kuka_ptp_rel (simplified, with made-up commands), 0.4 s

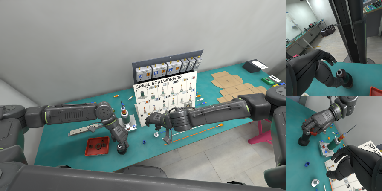R joints 82 40 -118 132 30 -45 56, 343 -27 166, 0 0 -100, 50 87 0, 31, tips 13 18 105, 20 61 105, 5 61 105, -8 34 56, -18 33 50. L joints 56 56 -92 121 97 -64 -59, 255 139 125, -21 12 -97, 49 87 0, 48, tips 13 -9 104, 20 -69 105, 5 -69 105, -8 -34 55, -17 -33 50. Torso joints 788. Base. Head 4 52. Camera 128 6 701, 61 5 -79, 8 -100 0

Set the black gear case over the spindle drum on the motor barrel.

R: GRIP(30.5)
L: PTP_REL {A1 -3.14, A2 -2.02, A3 -1.25, A4 -4.50, A5 -1.97, A6 2.25, A7 -2.97}
L: GRIP(47.6)
